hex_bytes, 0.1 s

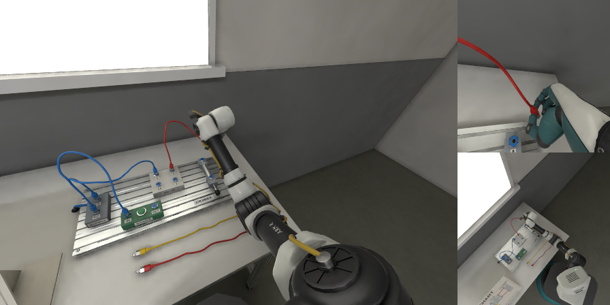R -62 490 604, -26 96 -10, 4 11 99, 2, tips 18 35 105, 18 59 108, 7 45 63, -10 42 56, -22 41 51. Base. Head -41 36. Camera 565, 5 65 76, 100 -7 0

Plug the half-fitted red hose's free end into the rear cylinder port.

8297B67E78238C878CFFF800800800800800800800800800800800800800800800800800800800800
